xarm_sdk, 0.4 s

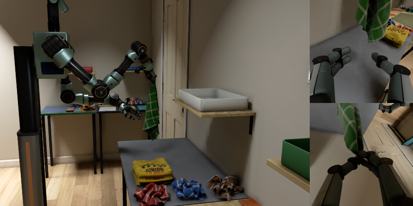R 616 -72 1256, 46 44 -78, -43 87 24, 0, tips 0 -6 146, 12 3 147, -12 6 147. L 541 94 979, 55 -71 -44, -79 -62 0, 45, tips 0 31 145, 12 -31 146, -12 -30 146. Base. Camera 209 -1703 1413, 25 95 -18, 97 -25 1
right.set_servo_cartesian([616.1, -72.4, 1256.1, 162.9, 35.8, -164.2])
right.set_gripper_position(0)
right.move_thumb(0.0, -6.2, 145.9)
right.move_index(11.5, 2.9, 146.7)
right.move_middle(-11.5, 5.8, 146.8)
left.set_servo_cartesian([541.0, 93.6, 979.3, -179.6, -64.0, -52.4])
left.set_gripper_position(301)
left.move_thumb(0.0, 31.3, 144.9)
left.move_index(11.5, -30.6, 146.5)
left.move_middle(-11.5, -30.2, 146.3)
base.move(0.0, 0.0, 0.0)

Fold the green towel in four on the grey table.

right.set_servo_cartesian([616.0, -53.8, 1263.7, 153.7, 36.9, -171.9])
right.move_thumb(0.0, 7.8, 138.7)
right.move_index(11.5, -7.2, 142.0)
right.move_middle(-11.5, -3.9, 142.4)
left.set_servo_cartesian([554.9, 52.9, 950.4, -179.9, -67.8, -53.9])
left.move_thumb(0.0, 31.4, 144.8)
left.move_index(11.5, -30.8, 146.4)
left.move_middle(-11.5, -30.3, 146.2)
base.move(0.0, -0.1, 0.0)
